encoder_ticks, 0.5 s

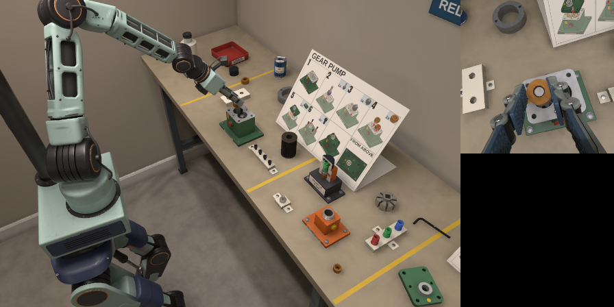R joints -73 34 -50 116 -125 -9 -23, 561 254 1004, 61 8 -79, 13 -99 0, 32. Torso joints 382. Base. Camera 200 -762 1805, 21 67 -71, 93 -36 -6
1216,2430,1481,3368,626,1941,1783,32,382,0,0,2048

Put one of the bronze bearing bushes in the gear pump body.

1331,2426,1628,3377,661,2023,1723,16,382,0,0,2048
